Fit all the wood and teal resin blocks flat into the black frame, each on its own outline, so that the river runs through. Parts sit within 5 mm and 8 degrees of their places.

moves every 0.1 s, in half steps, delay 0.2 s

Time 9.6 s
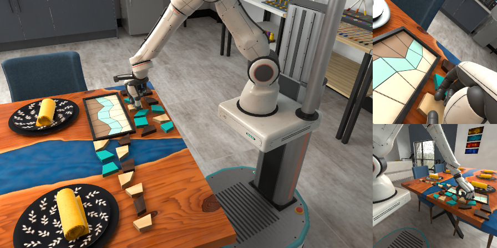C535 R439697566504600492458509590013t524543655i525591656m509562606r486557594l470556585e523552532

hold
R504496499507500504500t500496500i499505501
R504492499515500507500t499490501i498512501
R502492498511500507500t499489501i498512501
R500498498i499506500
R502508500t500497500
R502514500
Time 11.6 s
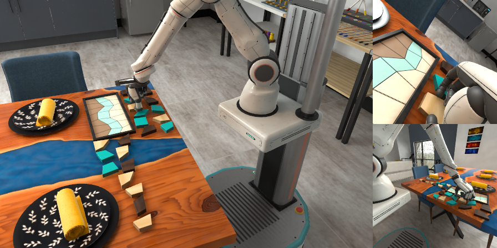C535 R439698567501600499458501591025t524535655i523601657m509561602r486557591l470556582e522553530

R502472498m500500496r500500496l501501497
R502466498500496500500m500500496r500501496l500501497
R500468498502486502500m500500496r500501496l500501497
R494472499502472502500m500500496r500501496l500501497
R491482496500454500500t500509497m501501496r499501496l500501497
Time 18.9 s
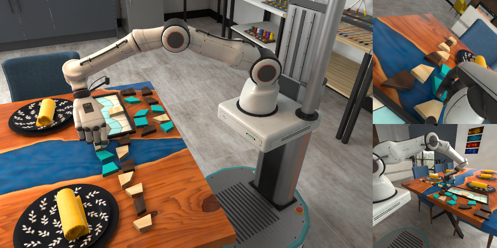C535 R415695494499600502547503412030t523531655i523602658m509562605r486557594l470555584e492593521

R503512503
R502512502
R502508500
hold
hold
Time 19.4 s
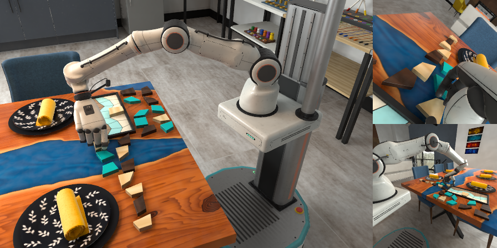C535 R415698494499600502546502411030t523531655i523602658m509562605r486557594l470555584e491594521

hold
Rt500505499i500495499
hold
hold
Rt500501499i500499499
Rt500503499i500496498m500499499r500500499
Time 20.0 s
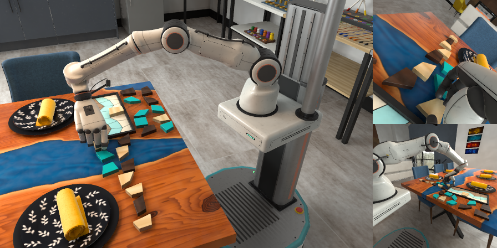C535 R415698494499600502546502411025t523535655i523598657m509562605r486557594l470555584e491594521

Rt501506498i501493497m500499495r500500496l500501497
Rt501509498i502491497l501500496
Rm500500495r500500496l501501496
R502496500i501492497m500500495r500500496l501501496
R502492500r500500496
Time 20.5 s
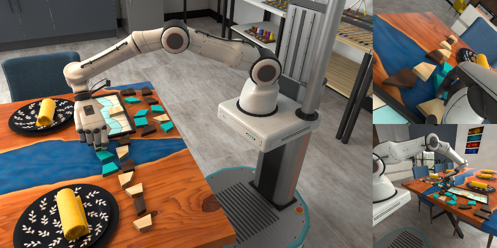C535 R415698494499600502546502411024t524535655i524598657m509562599r486557589l470556580e491594521

R502482498m500500496r500501496l500501497
R502470498m500500496r500501496l500501497
R501466504500504500500
R501468513500514500500m500500496r499501496l500501497
R503476525500530500500
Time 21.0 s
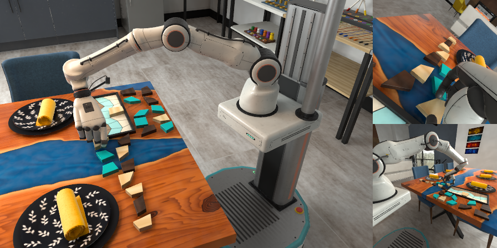C535 R415692495499600502544503410024t524535655i524598656m509562593r486558583l470558576e492591521

R503482540500548502500m500501497r499501497l500501497
R502488554498564502500
R502490564495578503500m500502498r500502499l500501499
R503492570495586505500
R504492573494590507500
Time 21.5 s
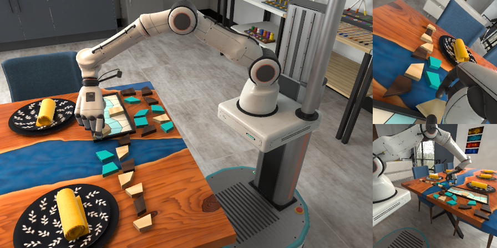C535 R415689508500600501489501401025t524535655i524598656m509563589r486559580l469559572e501575530

R504492573494592507500t500509497r500502499
R505494571494594507500
R505496569495594505500
R507496569495594503500
R507496569498590502500
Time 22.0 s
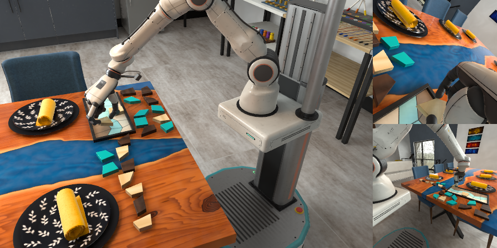C535 R415688526496600497416494446025t524535655i524598656m509564589r486561579l469559572e517558535

R505498569500586500500
R503500568502580498500
R504500564503570497500
R502498564505564495500
R500498566505564495500
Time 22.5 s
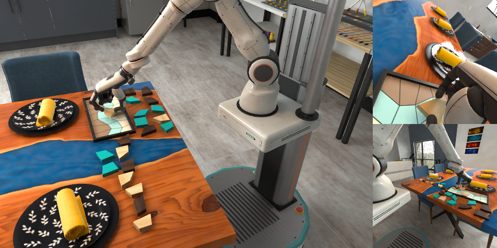C535 R416688543495600498401496511025t524535655i524598656m509564589r486561579l469559572e523552532

R500498564503566495500
R500500566499574496500
R498500561497574495500
R500504555497570495500
R499506541499556496500
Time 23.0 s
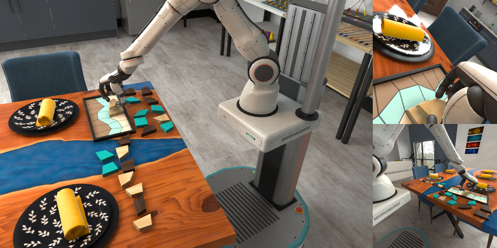C535 R416689563500600498433502574025t524535655i524598656m509564589r486561579l469559572e519555531

R498510526501538496500
R499508512502520498500
R499502504502508500500
hold
R500498498
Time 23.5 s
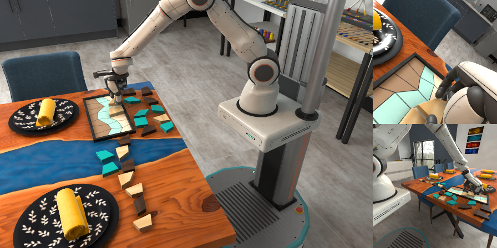C535 R416691569501600497454503589025t524535655i524598656m509564589r486561579l469559572e514560532

hold
hold
R500500500
R500504502
R500506502
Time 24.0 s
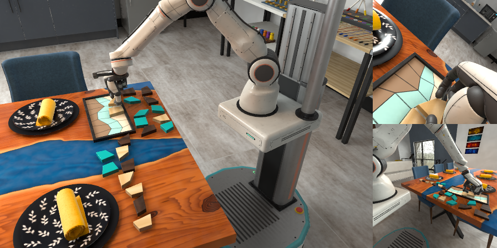C535 R415692568501600497453503588025t524535655i524598656m509564589r486561579l469559572e514560532

R500506500
R502506498
R503506497
hold
R502500498
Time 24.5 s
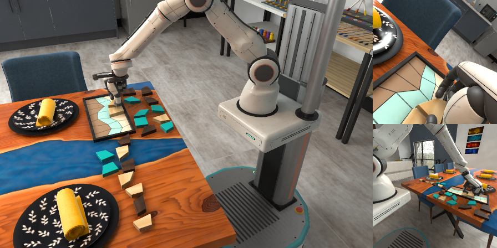C535 R415694568501600497453503588025t524535655i524598656m509564589r486561579l469559572e513561532

R502502498
R502506498
R502506500
R504504501
R504502501
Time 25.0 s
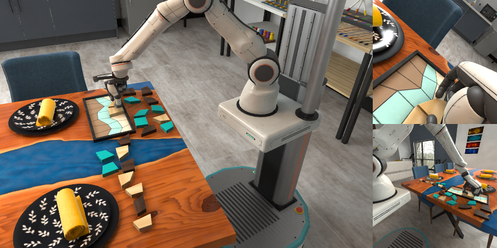C535 R415695568501600497453503588025t524535655i524598656m509564589r486561579l469559572e512562532

hold
hold
Ri501493498
Rt500504498i500497499
Rt500499500i500500499
Ri500501500
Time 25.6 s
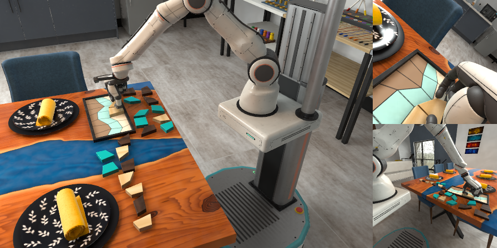C535 R416696568501600497453503588025t524535655i524598657m509564589r486561579l469559572e512562532

Rt500498500i500502500
Rt499497501i499503501m500499502r500499501l500499501
Rt500497500m500499508r500496504l501497504
Rm500499508r500498504l502496506
Rm500500509r500498509l501498507
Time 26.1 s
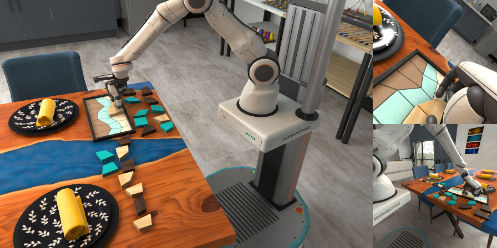C535 R416696568501600497453503588029t523532655i523601657m509563591r486560581l469558574e512562532

R502492498m500500508r500499507
R502482498t500501500m500499507r500499504l500500503
R507478497498496500500m500499505r500500503l501500502
R515480495498488502500r500500503l501500502
R531484489493478503500l501500503
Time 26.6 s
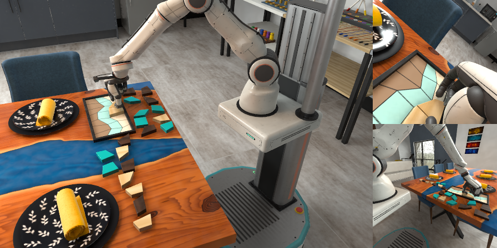C535 R416693568501600497452504588029t524532655i523601657m509562604r486557590l469556581e513560532

R548486480489466504500r500500503
R561492473487458505500l500500502
R573496469484452507500
R577500466485450511500
R579504467486452515500
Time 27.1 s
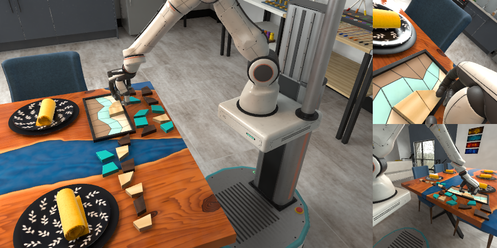C535 R429691562500599487426509567028t524532655i523601657m509561605r486557594l470556584e527550534

R582510463488456518500
R573516465490466516500
R556522472491478512500
R537524480492488506500
R521520488495494503500
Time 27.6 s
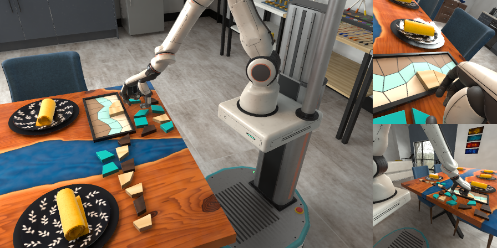C535 R446692554493597479408501538028t524532655i523601657m509561605r486558594l470556585e537545538

hold
hold
hold
hold
hold
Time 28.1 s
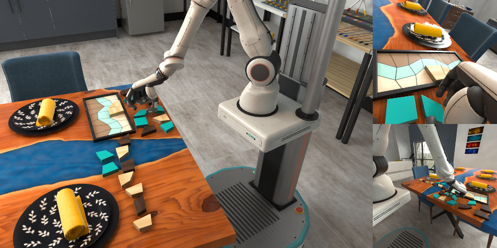C535 R449695552491597476406500534028t524532655i523601657m509561605r486558594l470556585e537545539

R502502498t500503499i500498499
R503504497t500504500i500499500
R501506496t500506499i500497499m500500498r500500498l500500498
R500504498t500501500i500499500m500500501r499500500l501500500
R500508500t500502499i500497499m500500499r500500499l501500499
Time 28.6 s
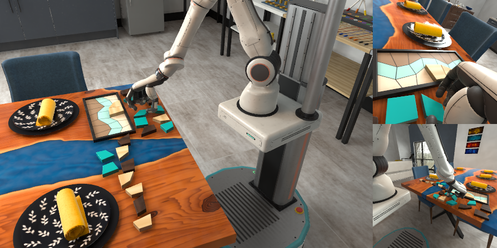C535 R450696551491597476406500534025t524535655i523600657m509561605r486557594l470556585e536546539

R502510500t500499500i500499500m500500501r500500501l500500501
hold
Rl500500501
hold
R500500498
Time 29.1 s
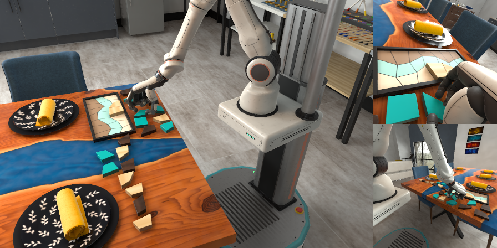C535 R449698551491597476406500534023t524536654i524598656m509561605r486557594l470556585e534547540

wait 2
Rt500503500i500497500
Rt501505500i501495500
hold
R502498500i501495500
Rt500500499i500498499
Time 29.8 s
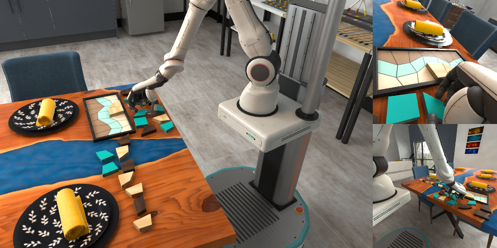C535 R449698551491597476406500534018t524539654i524595657m509561605r486557594l470556585e534547540

Rt500503499i501495498m500500497r500500497l500500497
Rt500506498i501493497m500499495r500500496l501500496
Rt500507498r500500496l501501496
Rt501508497i501492497m500500495r500500496l501501496
R500494498m500500495r500500496l501501496
R500488498r500500496
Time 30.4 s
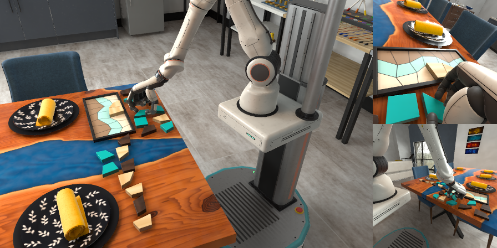C535 R450698551491597476406500534018t524538655i524594657m509561600r486557590l470556581e534547540

R500476500m500500496r499501496l500501497
R500468500m500500496r499501496l500501497
R491468502
R478474507500498502500m500501496r500501496l500501497
R454482514500496502500
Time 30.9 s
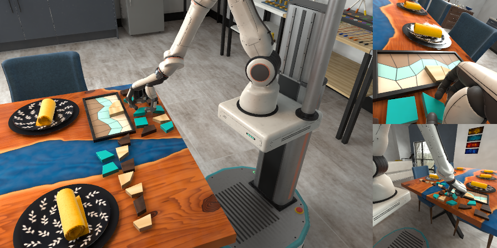C535 R449692551491597476406500535018t525538655i524594657m509561593r486558583l470558575e539544538

R432488520498494502500
R410492525498494502500t500508497m500502498r499502499l500501499
R402494527498494500500
R397494528
R399496529502502500500
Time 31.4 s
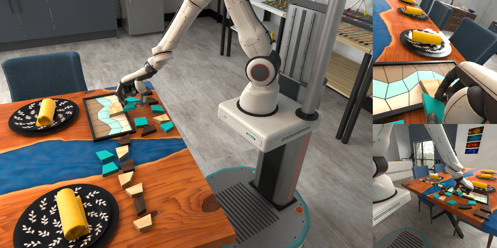C535 R432689556492596474405500530019t525538655i524594657m509563589r486559580l469559573e529550542

R406498526504506501500
R419498523503508503500
R443500516503508503500
R465502509502506502500
R483500502
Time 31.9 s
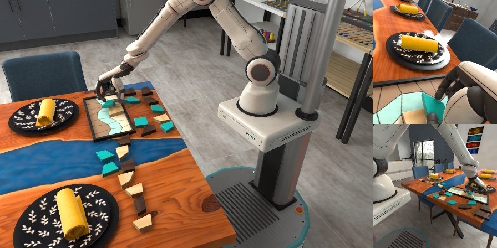C535 R407690563493597475405501532020t524538655i524594657m509564589r485560580l469560572e517561545

hold
hold
hold
hold
R502500500
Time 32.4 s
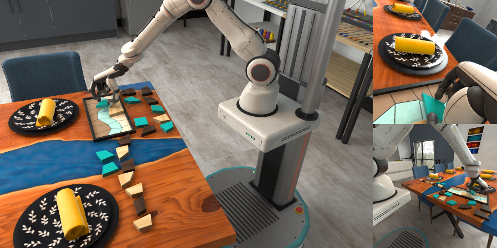C535 R404691564492597475406501534020t524538655i524594657m509564589r485560580l469560572e515562545

R502502498
R502504498
R502506498
R502508500
R504508501
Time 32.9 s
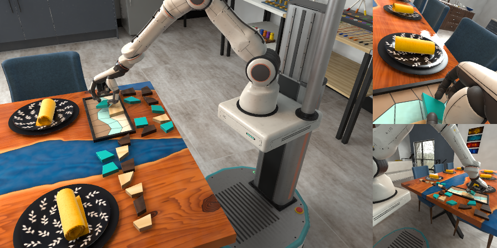C535 R404692564492597475406501534020t524538655i524594657m509564589r485560580l469560572e515563545

R506510499
R504508499
R502504498
R500500500
hold
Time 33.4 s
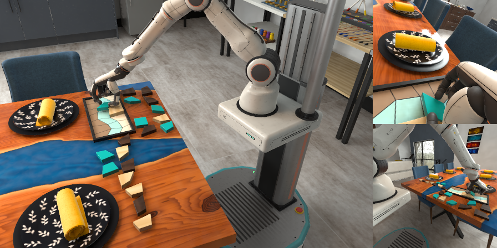C535 R404695564492597475406501534020t524538655i524594657m509564589r485560580l469560572e514564546

hold
hold
Rt500505499i501496499
R502498498t500501500i500499500
Rt500499500i500501500
Rt500498500i500502500
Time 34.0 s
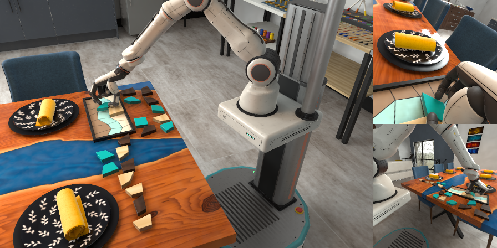C535 R404696564492597475406500534020t524538655i525594657m509564589r485560580l469560572e514564546

Rt500497500i500503500
Rt499493501i499507500m500499506r500499502l501497503
Rt499495501m500497510r500497509l500498504
Ri499504500m500498512l501497508
Rm500500509r500499505l501499505
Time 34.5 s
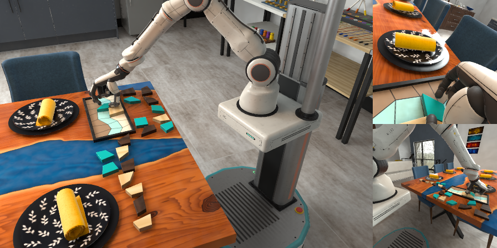C535 R404696564492597475406500534028t524532656i524600657m509562594r486558583l469557575e513564546

Rm500501506r500500503
Rm500500504r500500503l501500502
Rl500500502
R502492498t499499500r500500503l500500502
R502484498r500500503l500500503
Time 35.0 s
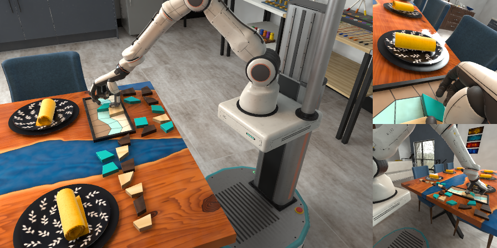C535 R404696564492597475406500534029t523532656i523601657m509561605r486557591l469556581e513564546

R507478495500496500500
R519480490500492500500
R536486477500486498500l501499501
R560490462501478496500
R582494447501468496500
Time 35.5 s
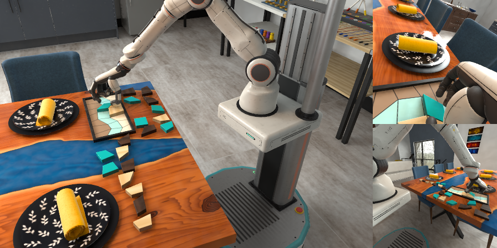C535 R408692562493597475404501529029t523531656i523601657m509561605r486557594l469556584e517561545

R596498438498462498500
R604502429498460500500
R608504428498458502500
R604506431498460502500
R594510439498466502500
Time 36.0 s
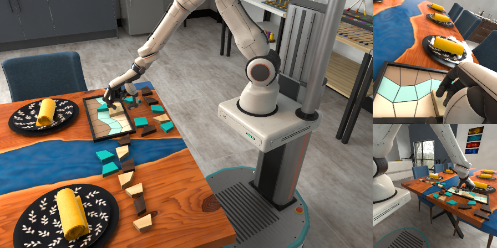C535 R434691545501597476400500495029t523531656i523601657m509561605r486557594l470555585e528551542

R577514450496472499500
R551518464496480499500
R527516481497488497500
R512510492
hold
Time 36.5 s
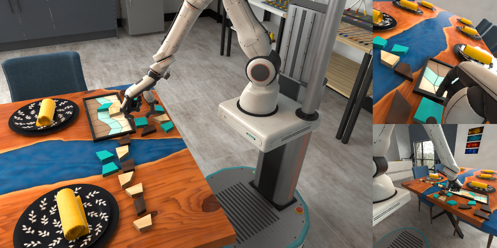C535 R451695534506597475404499473029t523531656i523601657m509561605r486557594l470555585e532548541

hold
R502498498500498500500
hold
R502502500500500500500
R502506500
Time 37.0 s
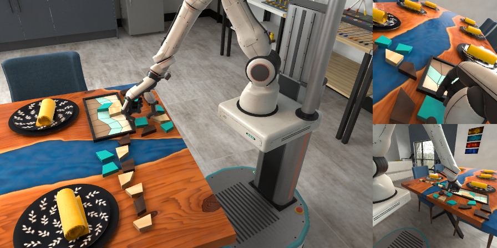C535 R451695533506597475404499472029t523531656i523601657m509561605r486557594l470555585e531549541

R502508500
R500510498
R500510498
hold
hold
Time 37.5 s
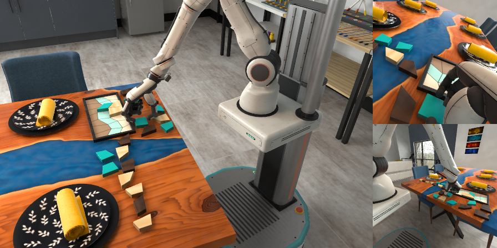C535 R451697533507597475404499472029t523531656i523601657m509561605r486557594l470555585e529550542

R502500500
hold
Rt501505499i500495500
hold
hold
Rt500501500i500497498
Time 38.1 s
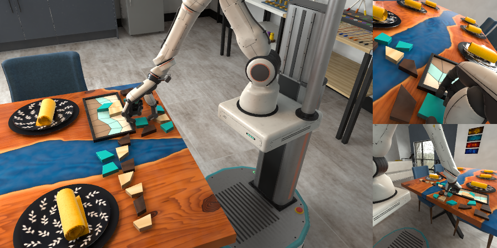C535 R451698534507597475404499472027t523532655i523600657m509561605r486557594l470555585e529550542

Rt500504499i501495497m500500497r500500497l500501497
Rt500507498i501492496m500500495r500500496l501501496
R502496498r500500496
R502492498m500500495r500500496l501501496
R500484500m500500496r500500496
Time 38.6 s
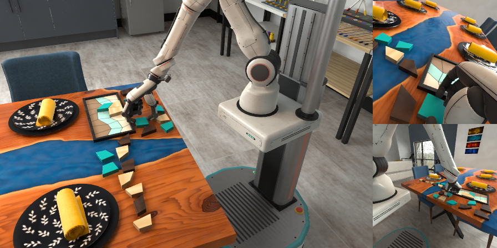C535 R451697533507597475404499472027t523532656i523599656m509561600r486557590l470556581e529550542

R500472500m500500496r500501496l501501497
R496466501i501492498m500500496r500501496l500501497
R487468505t501508498m500500496r500501496l500501497
R467476511m500500496r500501496l500501497
R442484520m500501496r500501496l500501497
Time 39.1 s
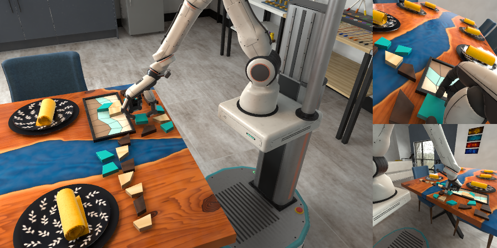C535 R450691534506597475404499472027t523532656i523599657m509562594r486558584l470558576e533548540

R420490527
R406494534m500502498r500502498l500501498
R397496536
R395496538
R402498535t500508498m500501499r499502499
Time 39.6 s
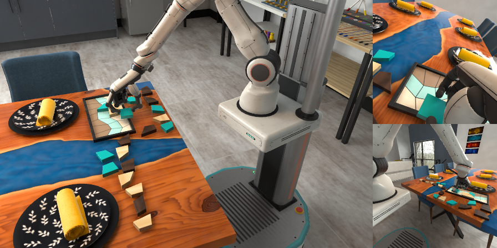C535 R425689543508596475404501472028t523532656i523599657m509564590r486560580l469560572e522556544

R411500531
R429502523501502504500
R454504514
R474504506
R491500502
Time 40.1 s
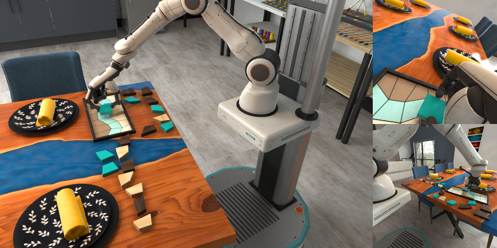C535 R406690549508596475404501472029t523532656i523599657m509565589r486561580l469560572e510569548

R500498500
hold
hold
hold
R500500502
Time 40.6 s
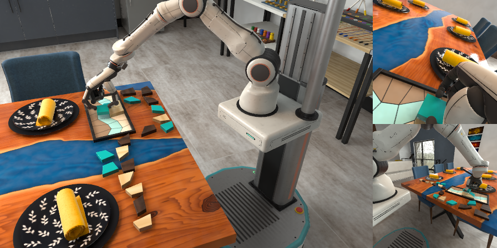C535 R405691550507597475404499473029t523532656i523599657m509564589r486561580l469560572e509570549

R498502502
hold
R500500498
R502504498
R502508500
R504508501
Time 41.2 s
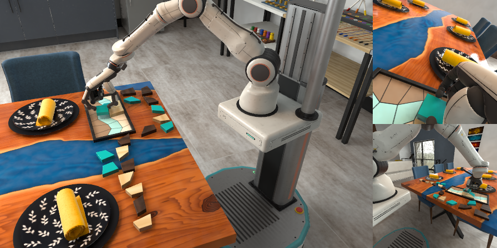C535 R404692550506597475404499473029t523532656i523599657m509564589r486561580l469560572e509571549

R504508501
R506508501
R504506501
R502502500
hold
